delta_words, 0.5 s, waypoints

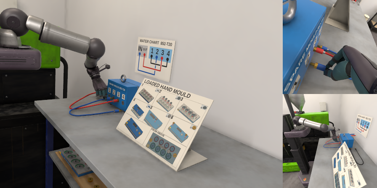R -190 397 1381, 22 96 20, 50 6 -86, 1, tips 15 32 126, 17 51 126, 7 46 62, -10 43 56, -22 42 51. Base. Camera 464, 3 24 97, 99 -11 0

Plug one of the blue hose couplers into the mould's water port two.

R right 8 away 8 close 1t501522494i502484493m500500500r500500500l501500500 B501500499
